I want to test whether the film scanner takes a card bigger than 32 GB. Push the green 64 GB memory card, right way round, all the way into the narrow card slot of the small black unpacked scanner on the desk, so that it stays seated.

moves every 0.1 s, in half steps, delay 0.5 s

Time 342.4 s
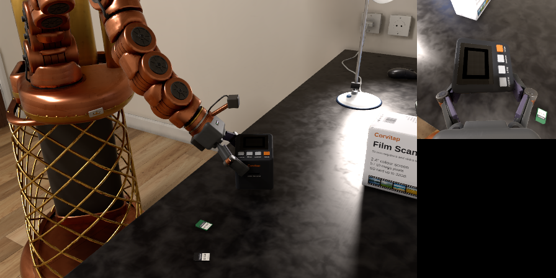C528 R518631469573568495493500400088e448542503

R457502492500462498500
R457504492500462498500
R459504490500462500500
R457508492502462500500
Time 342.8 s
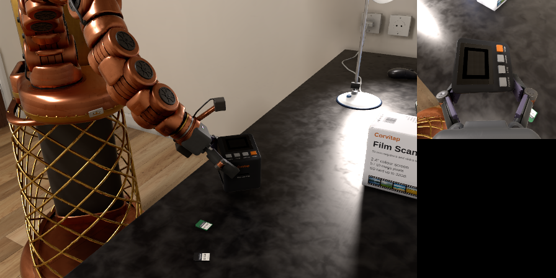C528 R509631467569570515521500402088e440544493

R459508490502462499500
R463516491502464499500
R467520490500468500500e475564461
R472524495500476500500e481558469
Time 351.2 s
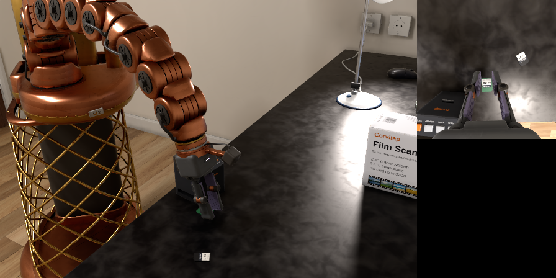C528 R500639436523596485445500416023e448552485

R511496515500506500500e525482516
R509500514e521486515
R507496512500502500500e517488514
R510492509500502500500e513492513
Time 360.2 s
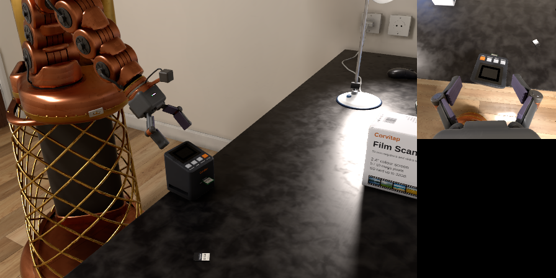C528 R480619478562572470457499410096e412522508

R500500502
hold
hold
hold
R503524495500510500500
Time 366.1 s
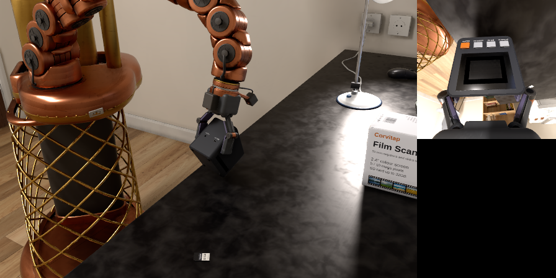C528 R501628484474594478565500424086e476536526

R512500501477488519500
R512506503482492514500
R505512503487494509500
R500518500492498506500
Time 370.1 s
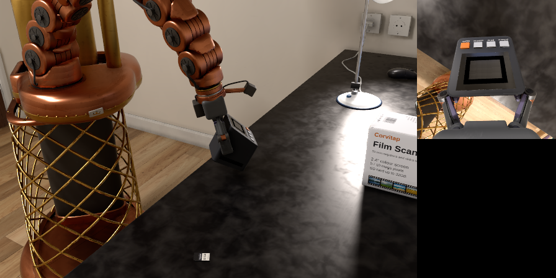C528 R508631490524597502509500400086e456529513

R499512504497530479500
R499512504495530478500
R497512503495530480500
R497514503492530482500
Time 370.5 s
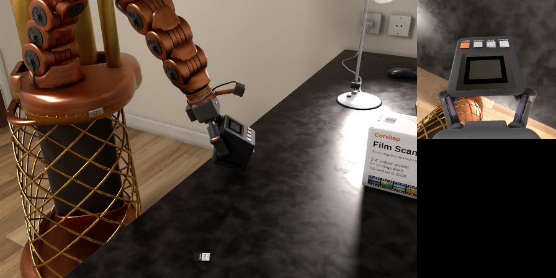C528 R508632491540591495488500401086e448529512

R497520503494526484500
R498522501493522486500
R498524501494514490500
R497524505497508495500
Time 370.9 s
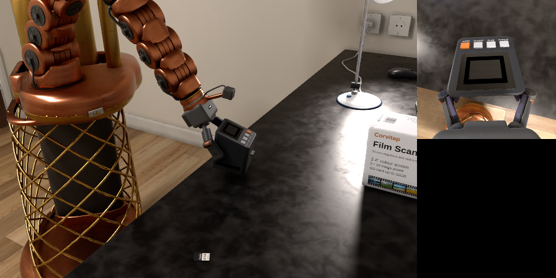C528 R508635491551584482467500406086e444531513

R497514503
hold
hold
hold
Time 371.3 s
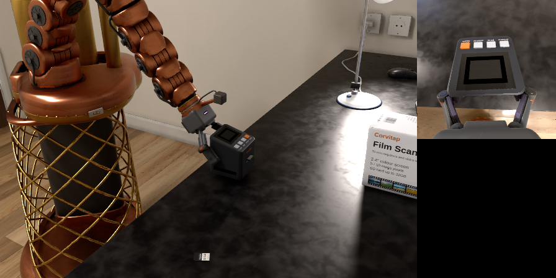C528 R507639491556577468450500413086e445536516

R500500498500500500510
hold
hold
R500500500
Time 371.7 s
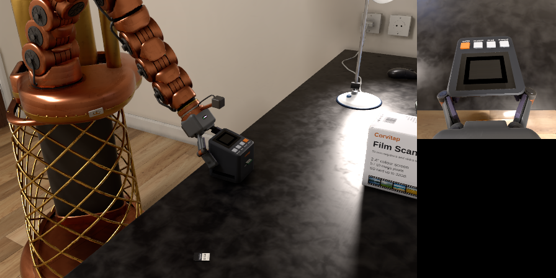C528 R507642492556576466448500415086e446540516

hold
hold
hold
hold
hold
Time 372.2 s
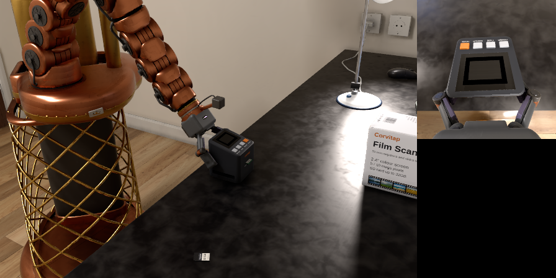C528 R507642492556576466448500415096e446540516

hold
R500500498
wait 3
R500474502499494498500
R498448501499488496500
R495434503497484495500
R493438504499480496500
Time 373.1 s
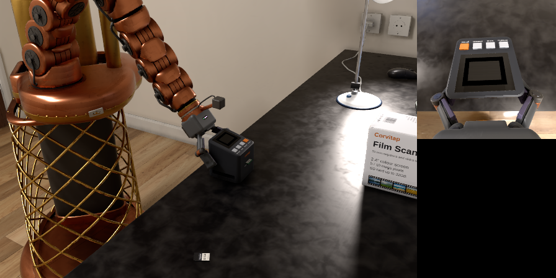C528 R507642491556576466448500415096e446540516

R492440506499476496500
R491442502499474496500
R491456502500468500500
R491468494502466500500
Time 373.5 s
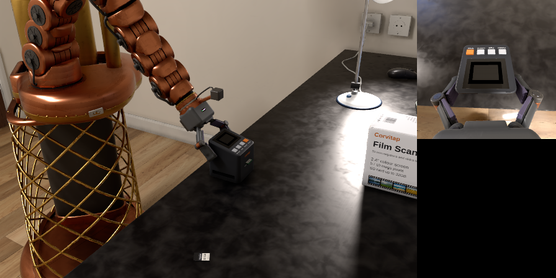C528 R507635492559574468452500412096e442536515

R491478487501462502500
R492488484501460502500
R491494479501460504500
R491500479501462504500
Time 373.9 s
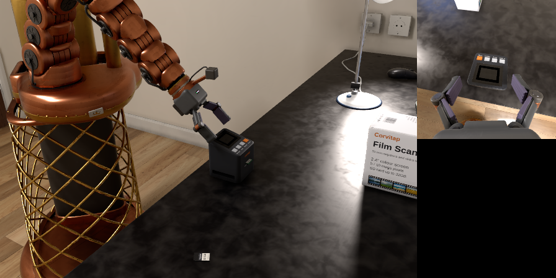C528 R505623493566572478468500405096e430529512

R493498480499462504500e498522481
R495498480499462504500
R503492478499460504500e544500490
R507494481499460506500e564496491
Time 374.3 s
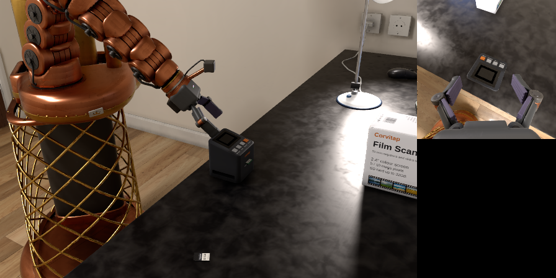C528 R504618490568573497495500400096e418531504

R512504486499460506500e575500489
R515502489499462504500e574510493
R513506487499462504500
R513504487497460503500
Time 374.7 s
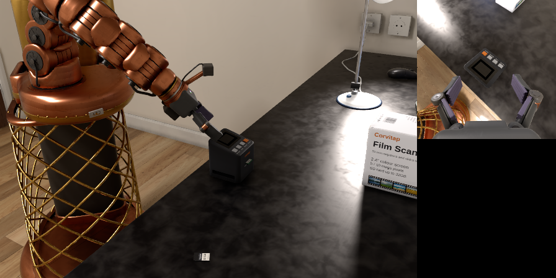C528 R502618486564575515523500403096e416537499

R513504487497460503500
R513504491497464503500e566530483
R509504496500478502500e536514480
R503502497500492500500e511504488
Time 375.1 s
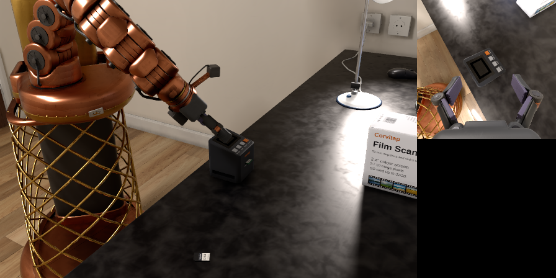C528 R504618483555577532549500413096e429538497

Re500502500
R498500500
hold
R501512504502494499500
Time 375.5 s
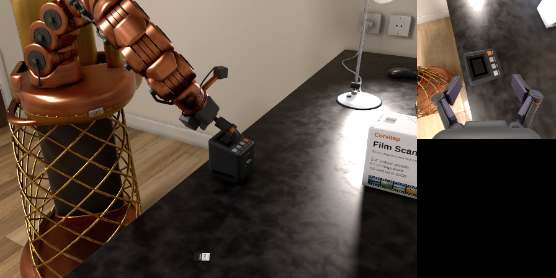C528 R506619480543579543571500429096e444544495

R506532510503486497500
R507548512505482497500
R508552510508482494500
R506548508510484492500e517560473
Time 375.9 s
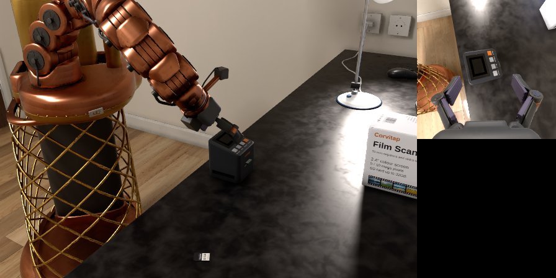C528 R506619480543579544572500430096e446545494

R506546508513486491500e509556465
R506538508513488491500e504550468
R504536507512490493500e504548468
R502526507510492494500e500536475
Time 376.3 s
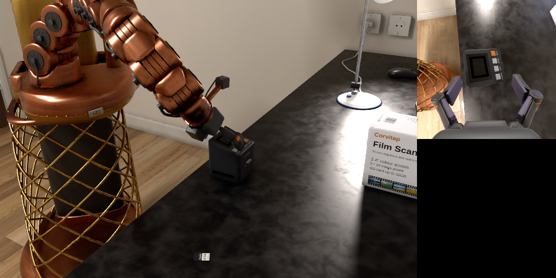C528 R508626482540577550578500438096e449551493

R500512502
R500502500
hold
hold
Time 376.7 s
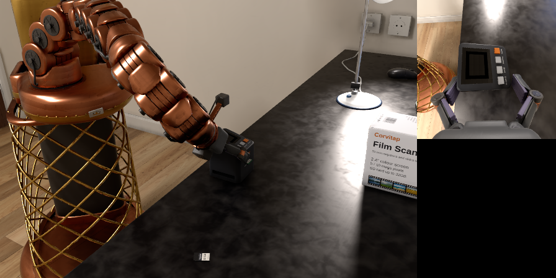C528 R509636484538570560584500446096e452563487

R500500500500500500482
hold
hold
hold
hold
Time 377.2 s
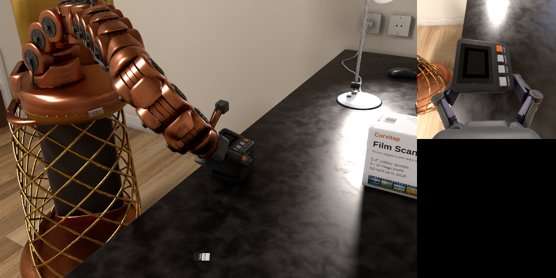C528 R509638485538567564586500448096e452568484

hold
R500498500500502500500
R505486497500508500500
R509474496500516500500
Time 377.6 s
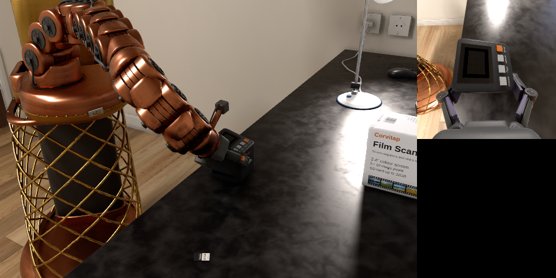C528 R509638485538567564586500448088e452568484

R514472495500526500500
R516476492500532500500
R517482490500536500500
R519484490500538498500
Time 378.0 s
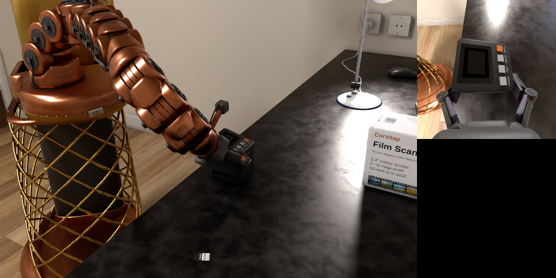C528 R509638484539567563585500448088e452568484

R518492492500538500500
R521492491500538500500
R521494491500538500500
R520496493500538500500
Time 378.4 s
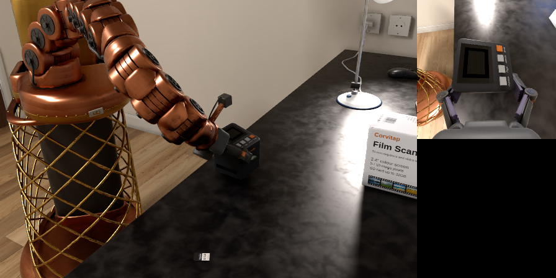C528 R512634483548567556575500434088e449560486

R523494491500540500500
R522498493500540500500
R524498494500538498500
R524496494500538498500
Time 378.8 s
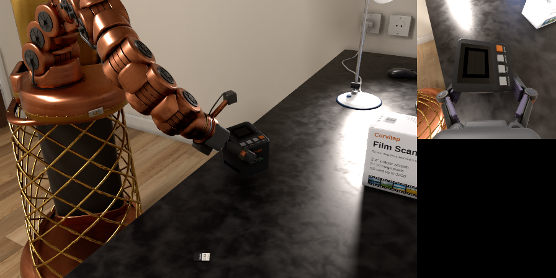C528 R517632481562567540554500416088e444553489

R525496492499538498500
R524498494499538498500
R526498494499538498500
R527496490499540496500
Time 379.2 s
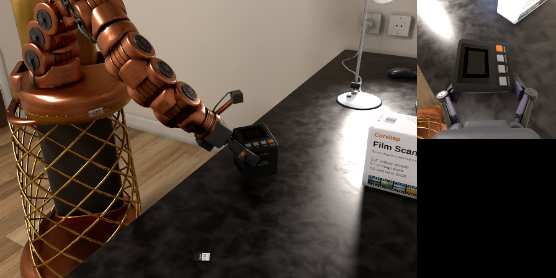C528 R522632480571567521528500404088e442549493

R527496490499540496500
R524500494499538498500
R524500494500536502500
R524500494502534507500
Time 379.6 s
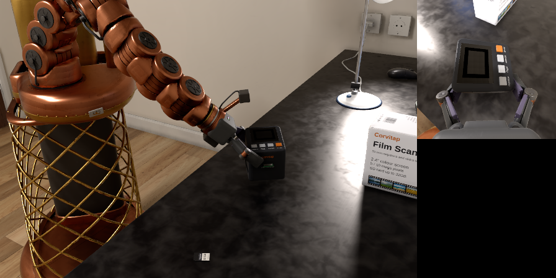C528 R527632479575566501502500400088e443548500

R520498495502526509500
R514498495502518507500
R510498494503514505500
R509496496503512505500
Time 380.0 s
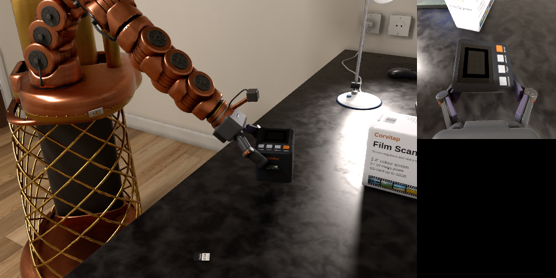C528 R533631477574565480474500403088e446550508

R509498498503512505500
R507498496501512504500
R508500494501512504500
R507500498503510503500
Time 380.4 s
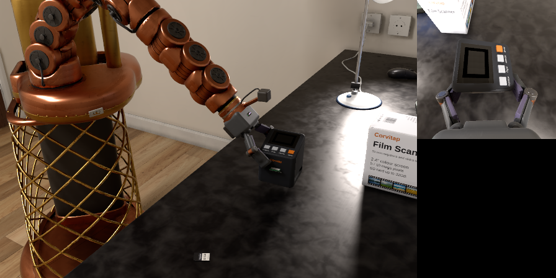C528 R536632476565569468456500410088e455547514

R508502500503510503500
R511500498503510503500
R511500498503510505500e500518502
R511504498503512505500e492528506
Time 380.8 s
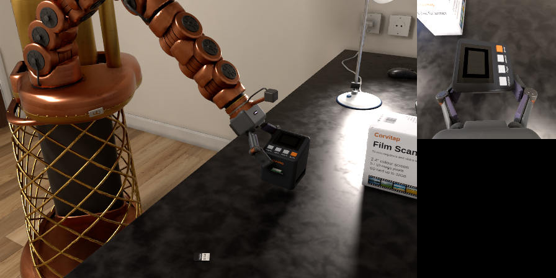C528 R538632475559572464448500415088e464543518

R510512500503522505500e504542526
R512516501502530500500e519544540
R518514500493530494500e529546550
R522510493486524488500e527550550
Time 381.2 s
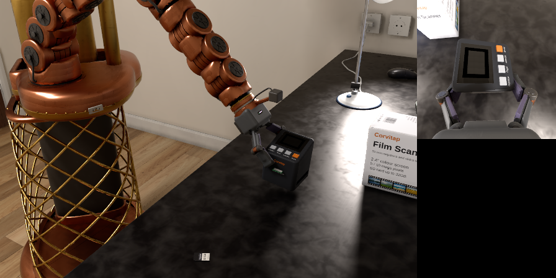C528 R540632475555574461441500419088e471541522

R517514496486518488500
R510514494490512491500
R503508497493506496500
hold
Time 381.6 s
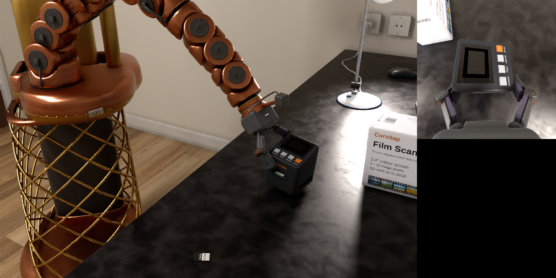C528 R543635474549575455431501427088e472548525

hold
hold
R500500500500502500510
hold
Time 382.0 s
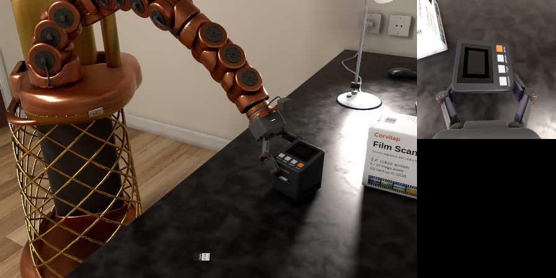C528 R546638473546568443422501437088e477557533

hold
hold
hold
hold
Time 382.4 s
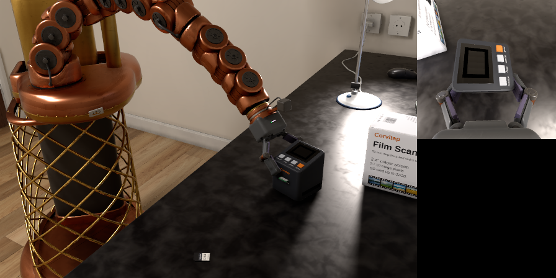C528 R547638473546567442422500438088e477559535

hold
hold
hold
R499498498
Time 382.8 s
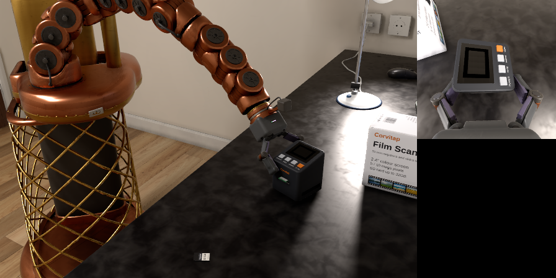C528 R547638473546567441421500439096e477559535

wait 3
R486486517
R469474534
R462466544e448466510
R463470542e450462494
R464466537e451456480
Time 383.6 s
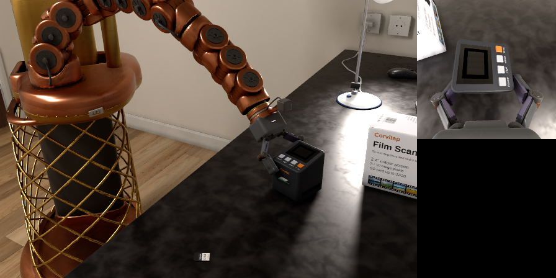C528 R546638473546567441421500439096e477559535

R458466527e450454469
R448466512e447452456
R438462499e440452450
R427464488
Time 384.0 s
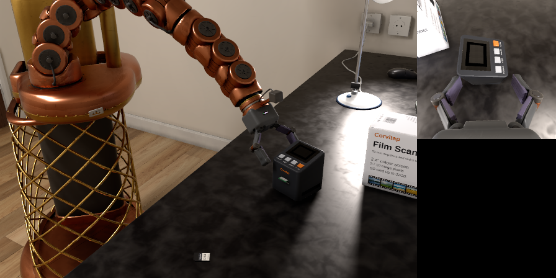C528 R541634478546567441421500439096e470555537

R428466484
R451480488
Re498474493
R498502501
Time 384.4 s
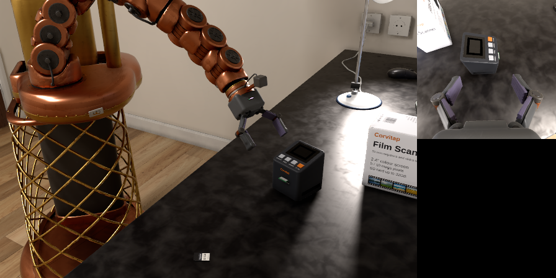C528 R533627484546566441421500438096e459546531

hold
hold
hold
hold
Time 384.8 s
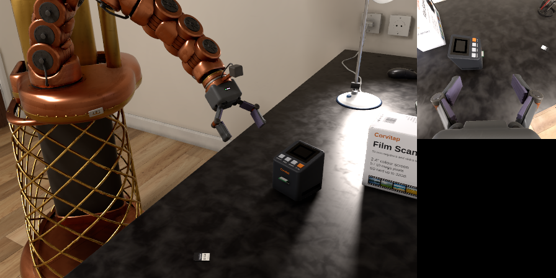C528 R520620482546566441421500439096e444540522

hold
hold
R500500500
hold
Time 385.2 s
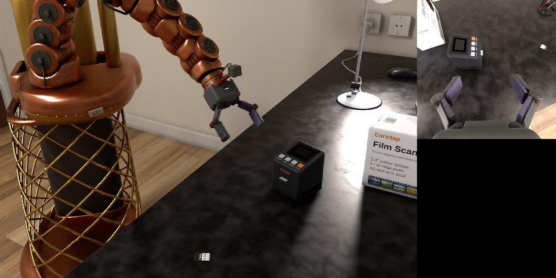C528 R519620482546567441421500439096e446538522

hold
hold
hold
hold
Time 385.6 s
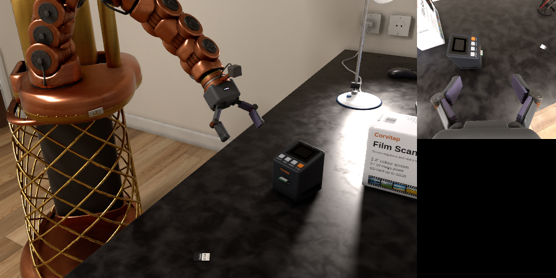C528 R519620482546567441421500439096e446538522

hold
hold
hold
hold
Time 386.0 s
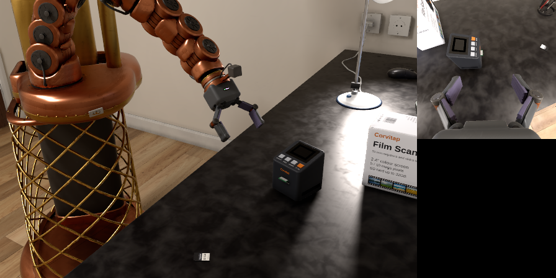C528 R519620482546567441421500439096e446538522

done
